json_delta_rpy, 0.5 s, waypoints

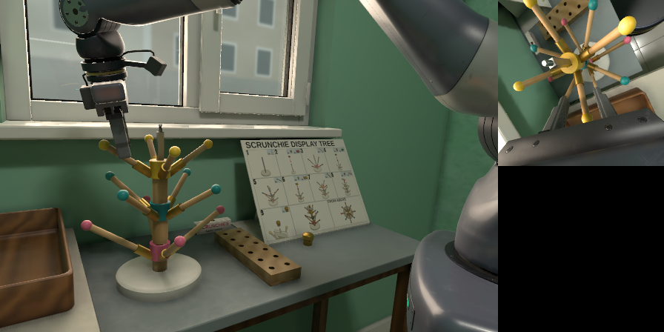R 665 83 278, 4 -28 -96, -74 64 -22, 46. Camera 178 498 357, 47 -87 -17, -87 -48 5

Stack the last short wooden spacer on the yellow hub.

{"arm": {"position": {"x": 37.3, "y": -90.7, "z": 47.4}, "rotation": {"roll": 13.7, "pitch": -12.6, "yaw": -28.4}}}
